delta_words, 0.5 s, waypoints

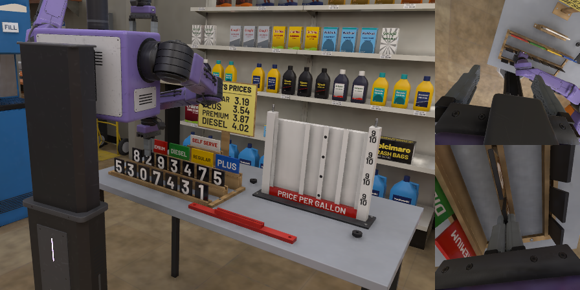R -269 463 1556, 0 100 0, -58 0 -82, 5. L -313 -5 1688, 0 100 0, 91 0 -42, 94. Base. Camera 558, 1 26 97, 100 -4 0

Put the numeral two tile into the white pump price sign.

R right 3 up 69 near 2 tipaway 0 open 1 L right 0
